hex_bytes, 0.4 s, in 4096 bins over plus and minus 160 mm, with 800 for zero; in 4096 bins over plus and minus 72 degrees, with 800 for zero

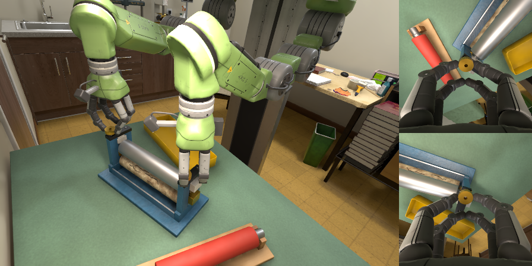R -195 315 488, 2 100 7, -96 0 28, 25, tips 19 -20 147, 18 21 147, -18 7 142, -18 -7 142. L 22 316 327, 7 100 0, 0 0 100, 24, tips 18 21 147, 18 -20 147, -18 -7 142, -18 7 142. Base. Camera 1336, 6 54 84, 99 -11 0

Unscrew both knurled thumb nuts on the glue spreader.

84B7607FB860807D1DB748007AC7FF80084D7FE80088D81D80076D81D83E76980085F7F7CF2B8F80184C7F98007A97FD80077081F800893820800800800
